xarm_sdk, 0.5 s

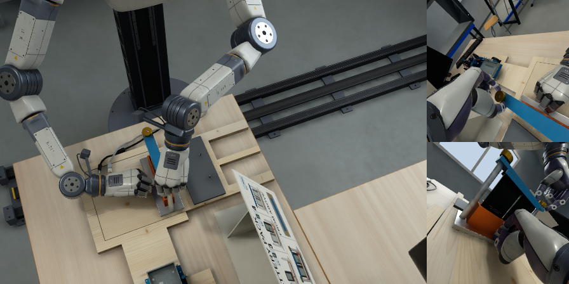R 541 -171 38, 18 63 -75, 19 73 66, 0, tips 21 44 80, 17 48 124, 6 44 74, -10 40 66, -23 39 60. L 628 -140 193, 0 0 -100, -82 57 0, 16, tips 14 -24 124, 16 -66 125, 6 -44 70, -10 -42 62, -22 -41 56. Camera 1143 -249 1340, -45 20 -87, 37 93 2
right.set_servo_cartesian([541.2, -170.9, 38.1, 138.7, 0.4, 164.7])
right.set_gripper_position(0)
right.move_thumb(20.7, 44.5, 80.1)
right.move_index(17.2, 47.5, 124.3)
right.move_middle(6.1, 43.6, 74.5)
right.move_ring(-9.8, 40.0, 66.4)
right.move_little(-22.7, 38.8, 59.8)
left.set_servo_cartesian([627.8, -140.1, 193.0, -180.0, -0.3, -124.8])
left.set_gripper_position(144)
left.move_thumb(14.4, -24.0, 124.3)
left.move_index(16.3, -66.0, 125.0)
left.move_middle(6.5, -44.5, 69.7)
left.move_ring(-10.0, -42.2, 61.8)
left.move_little(-21.7, -40.8, 55.6)

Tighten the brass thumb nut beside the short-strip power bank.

right.set_servo_cartesian([540.1, -172.3, 25.7, 139.7, 0.2, 164.7])
right.move_thumb(21.0, 44.8, 80.4)
right.move_index(20.1, 32.9, 117.5)
right.move_middle(6.2, 43.6, 74.9)
right.move_ring(-9.8, 39.7, 66.6)
right.move_little(-22.6, 38.8, 59.7)
left.set_servo_cartesian([629.6, -140.8, 191.3, -180.1, -0.3, -124.8])
left.set_gripper_position(0)
left.move_thumb(12.9, -46.4, 118.9)
left.move_index(19.5, -43.1, 117.3)
left.move_middle(6.5, -44.5, 69.3)
left.move_ring(-10.1, -42.1, 61.1)
left.move_little(-21.3, -40.9, 55.1)
